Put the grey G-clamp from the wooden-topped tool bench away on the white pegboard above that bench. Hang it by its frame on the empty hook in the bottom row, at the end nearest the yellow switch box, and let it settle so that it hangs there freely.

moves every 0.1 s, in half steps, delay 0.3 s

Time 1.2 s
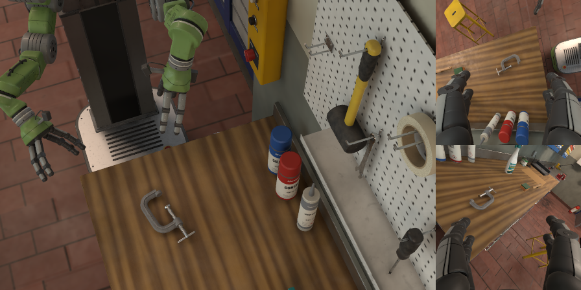C559 R378902486562551440457458420126t518426647i518574647m482574647r482426647e347904592 L457853494474592471490527596126t518574647i518426647m482426647r482574647e458837575

R499498502 L501498504
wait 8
L499500502t500499500i500501500m500501500r500499500
L497508501499504497500i500502501m500502501r500498501
L494516498497508495500t500492503i500512504m500512504r500488504
L489532494495514490500t500498500i500502500m500502500r500498500
L482544490492522485500t500496499i500505499m500505499r500495499
L479556487490526480500i500499498m500499498r500501498
L480560485490528480500t500495500i500503499m500503499r500497499
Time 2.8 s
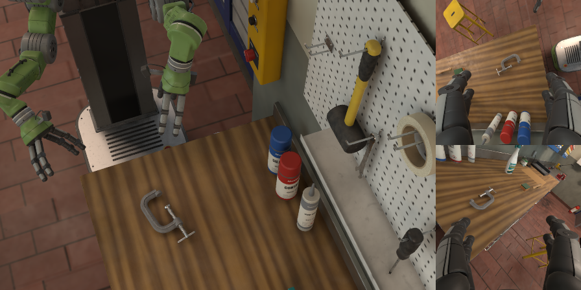C559 R378902486562551440457458420126t518426647i518574647m482574647r482426647e347904592 L456855493475593471494528596122t518570648i518432649m482432649r482568649e457841574

L477564486490530480500t500493500i500503499m500503499r500497499
L477564486490530480500i500506499m500506499r500494499
L477564486491530478500t500491500i500509500m500509500r500491500
L480564485489530477500t500494501i500512502m500512502r500488502
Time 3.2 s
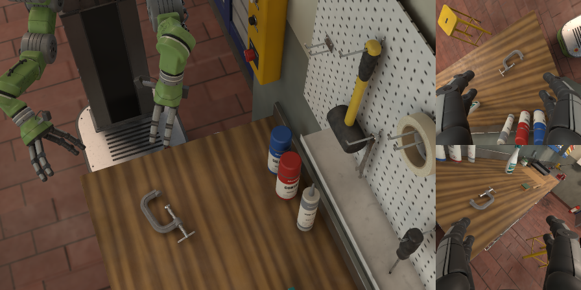C559 R378902486562551440457458420126t518426647i518574647m482574647r482426647e347904592 L452868489483593469518534592116t518566647i518434647m482434647r482566647e452852574

L480564485488530479500t500503500i500502500m500502500r500498500
L480564485490530480500t500500499i500504500m500504500r500496500
L479564487491530478500t500494499
L479564487491530478500t500489499i500505499m500505499r500495499
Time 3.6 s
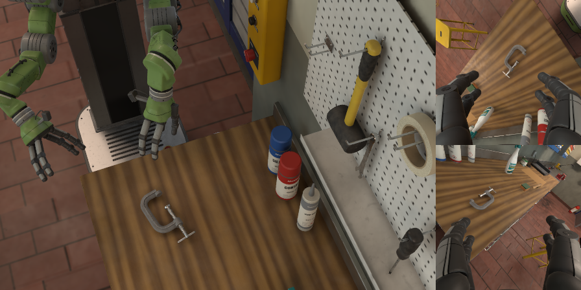C559 R378902486562551440457458420126t518426647i518574647m482574647r482426647e347904592 L447882486490593464543536583097t518557647i518444648m482444648r482556648e447864575

L480564485490530480500t500489500i500509499m500509499r500491499
L480564485488530479500t500496500i500510500m500510500r500490500
L479564487488530479500t500485500i500525498m500525498r500475498
L479564487490530480500t500502500i500503500m500503500r500497500
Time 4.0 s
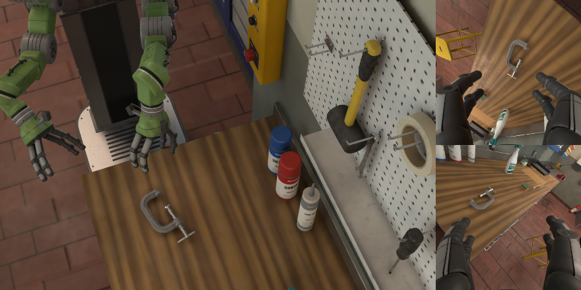C559 R378902486562551440457458420126t518426647i518574647m482574647r482426647e347904592 L443896482496591460566533568088t518551646i518448647m482448647r482552647e443874577

L480564485490530480500t500498500i500503493m500503493r500497493
L480564485488530479500t500498493i500497493m500497493r500503493
L480562485488530479500t500490489i500501493m500501493r500499493
L481564487488530479500t500489486i500503493m500503493r500497493
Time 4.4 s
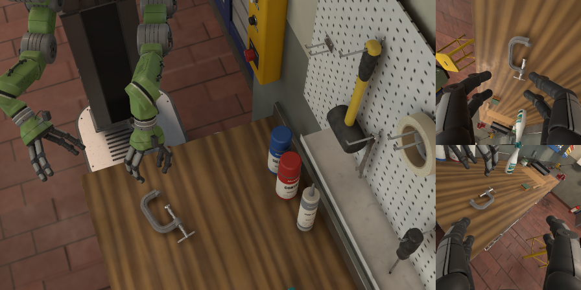C559 R378902486562551440457458420126t518426647i518574647m482574647r482426647e347904592 L438910478500588453584526548065t518544647i518463646m482463646r482537646e440885579

L481564487490530480500t500491490i500504493m500504493r500496493
L482564485490530480500t500497496i500506493m500506493r500494493
L482558485490528480500t500495498
L485552489489524482500t500495499i500506498m500506498r500494498
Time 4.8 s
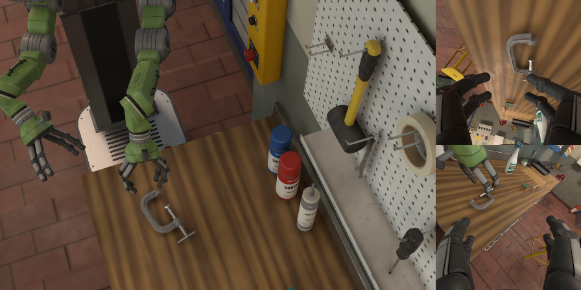C559 R378902486562551440457458420126t518426647i518574647m482574647r482426647e347904592 L434924474502584446595515526054t518534634i518464637m482464637r482536637e438893582

L490536492491516489500t500494499i500504499m500504499r500496499
L492522497496510494500t500495499i500505499m500505499r500495499
L497510501497506497500t500499501
Lt500497498i500513496m500513496r500487496
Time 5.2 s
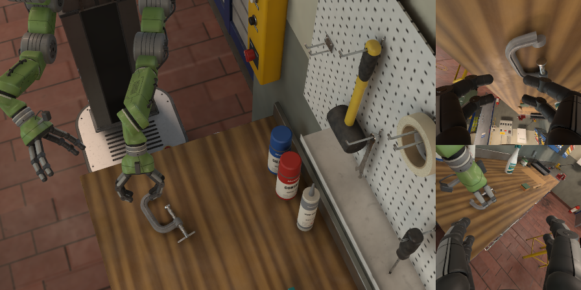C559 R378902486562551440457458420126t518426647i518574647m482574647r482426647e347904592 L430936470502580440600502507041t518528631i518470631m482470631r482530631e436899584

L501498503500500500500t500499500i500502500m500502500r500498500
Lt500498499i500504499m500504499r500496499
Lt500493498i500508497m500508497r500492497
Lt500500501i500498501m500498501r500502501
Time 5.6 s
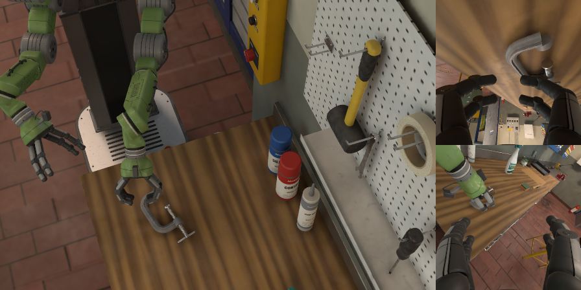C559 R378902486562551440457458420126t518426647i518574647m482574647r482426647e347904592 L429938470502579438600500503030t518524630i518478629m482478629r482521629e436899585

hold
L503496505
hold
hold
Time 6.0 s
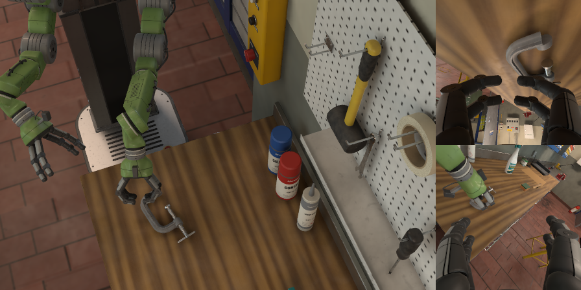C559 R378902486562551440457458420126t518426647i518574647m482574647r482426647e347904592 L429938470502579439600500503024t518521630i518481629m482481629r482519629e436899585

hold
L503506503
L505518504e503500499
L506534502500498500500e503504499
L506544500e500508500
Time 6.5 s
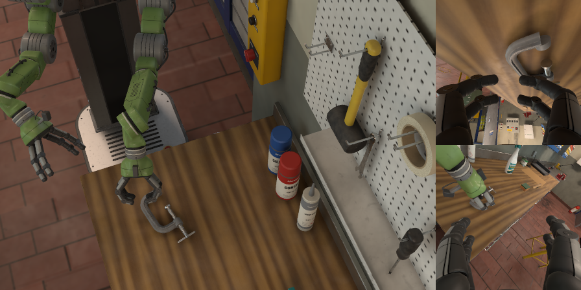C559 R378902486562551440457458420126t518426647i518574647m482574647r482426647e347904592 L429938470502579439600500503031t518523631i518477630m482477630r482523630e436900585

L504544501e500512500
L503534503e500508500
L501524504
L501514504
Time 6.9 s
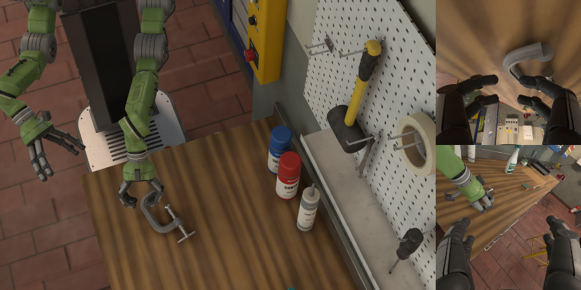C559 R378902486562551440457458420126t518426647i518574647m482574647r482426647e347904592 L431946470502579439600500504031t518523631i518477630m482477630r482523630e437901585

L501506503
L501500503
hold
Lt500496499i500502500m500502500r500498500
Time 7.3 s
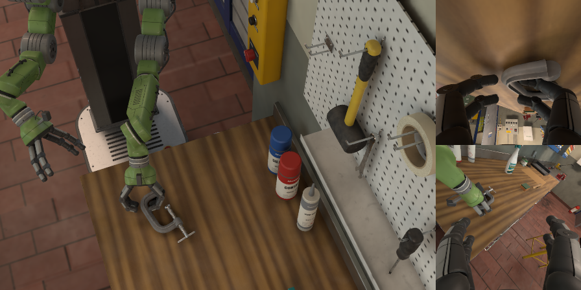C559 R378902486562551440457458420126t518426647i518574647m482574647r482426647e347904592 L431951470502579439600500504031t518523631i518477630m482477630r482523630e437902585

Lt500494499i500505500m500505500r500495500
hold
Lt500497500i500505500m500505500r500495500
Lt500498500i500505500m500505500r500495500
Li500500501
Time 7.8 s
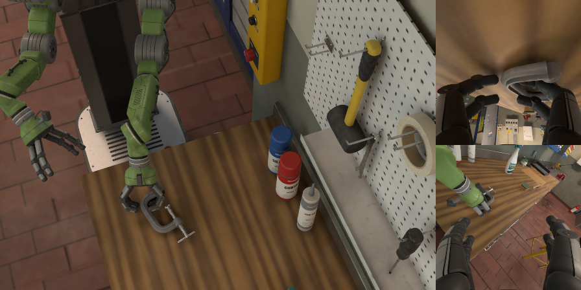C559 R378902486562551440457458420126t518426647i518574647m482574647r482426647e347904592 L431951470502579439600500504024t518519630i518479630m482479630r482521630e437902585

Lt500499499i500505498m500504498r500496498
Lt500492495i500516491m500514492r500486492
Lt500486491i500524484m500521486r500479486
L502498513t500487492i500521487m500516490r500484490
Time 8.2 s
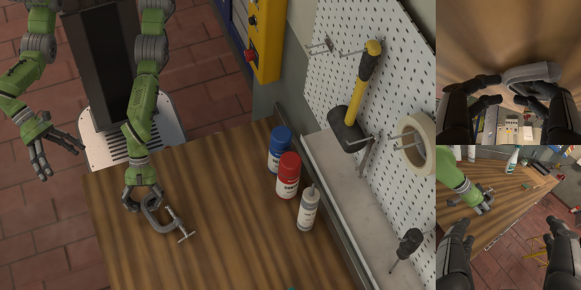C559 R378902486562551440457458420126t518426647i518574647m482574647r482426647e347904592 L431951470502579439600500504020t518517631i518482631m482484630r482515630e437902585

L501498528t500486493i500521489m500511496r500489496
R503498505 L501498549t500488494i500517492m500507498r500492498
L500498568t500491495i500513495m500504499r500496499
L503498579t500493496i500510497m500501500r500499500
